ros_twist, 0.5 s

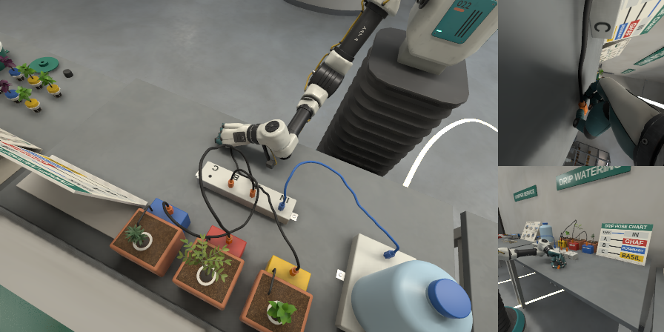R 412 -515 3, -55 -58 -60, 73 -69 0, 3, tips 18 34 105, 18 60 107, 7 43 65, -10 40 58, -22 41 53. Base. Camera 925 -256 681, -53 -16 -83, -41 91 9

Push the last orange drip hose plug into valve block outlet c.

twist: {linear: {x: -0.001, y: 0.001, z: 0.012}, angular: {x: 0.00, y: 0.00, z: 0.00}}
gripper: {position: 0.000}
thumb: {thumb_x: 0.001, thumb_y: 0.013, thumb_z: -0.005}
index: {index_x: 0.003, index_y: -0.012, index_z: -0.007}
middle: {middle_x: 0.000, middle_y: 0.002, middle_z: -0.002}
ring: {ring_x: 0.000, ring_y: 0.004, ring_z: -0.005}
little: {little_x: 0.000, little_y: 0.001, little_z: -0.003}
cmd_vel: {linear: {x: 0.000, y: 0.000}, angular: {z: 0.000}}
